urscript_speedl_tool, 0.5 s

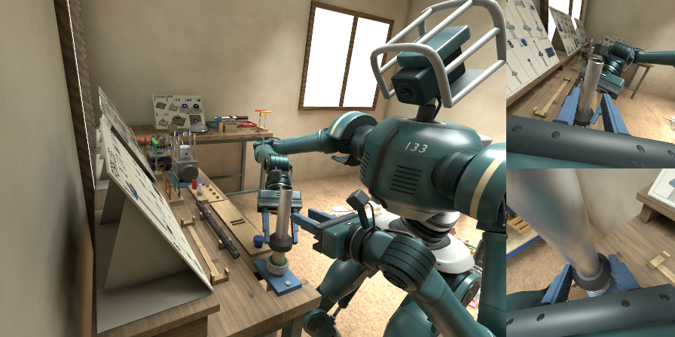R 93 374 559, 5 65 -76, -100 0 -6, 57. L 131 279 502, -55 14 82, 83 0 56, 35. Base. Camera 488, 2 33 94, 100 -7 0

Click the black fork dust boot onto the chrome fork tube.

speedl(in_tool([-0.076, 0.001, 0.064, 0.02, 0.00, -0.01]), a=5) # right
rq_move(142) # right
speedl(in_tool([0.000, 0.000, 0.000, 0.00, 0.00, 0.00]), a=5) # left
rq_move(174) # left
set_base([0.000, 0.000, 0.000])
